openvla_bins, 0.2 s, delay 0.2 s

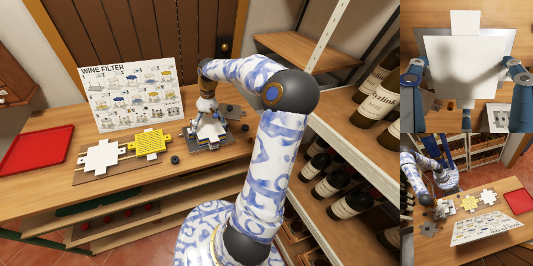R 29 -43 738, 0 70 71, -98 -15 15, 142, tips 0 -81 146, 69 39 146, -70 40 145. Base. Camera 593, 0 -67 -74

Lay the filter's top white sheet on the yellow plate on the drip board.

128 127 127 128 128 128 231 128 131 129 122 125 129 133 125 129 128 128 128
